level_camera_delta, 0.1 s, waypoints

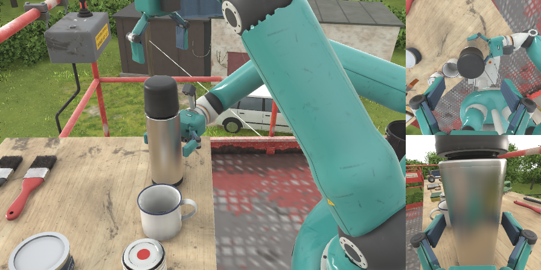R -91 456 662, -49 0 -87, -87 0 49, 96. L -83 243 671, 0 100 0, 71 0 70, 96. Camera 562, 0 54 84, 100 1 0

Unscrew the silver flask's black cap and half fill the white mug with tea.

R498499496501499500500 L500500499500499500500
